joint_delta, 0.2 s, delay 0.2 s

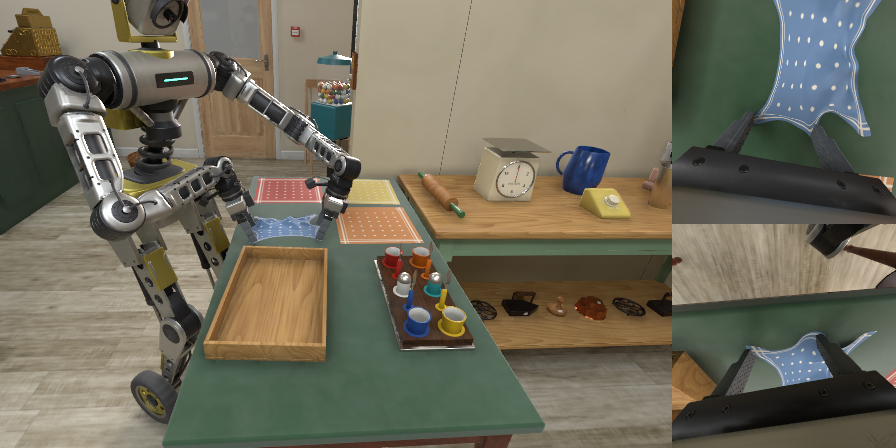R joints 35 17 -85 114 21 -85 49, 281 45 16, 27 24 -93, -65 76 0, 86. L joints 50 26 -61 68 72 -94 -118, 447 160 16, -30 -16 -94, -47 88 0, 79. Torso joints 428. Base. Camera 909 -700 543, -38 80 -46, 89 45 4

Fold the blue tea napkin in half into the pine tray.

R495503500486505508500499 L496496497489496510495501 T499 B500500500
